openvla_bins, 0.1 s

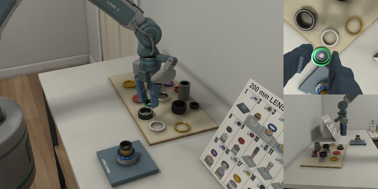R 40 29 1140, 9 88 47, 75 25 -61, 36. Base. Camera 757, 0 -85 -53

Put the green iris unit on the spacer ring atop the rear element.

120 136 109 128 128 128 67 128 128 128
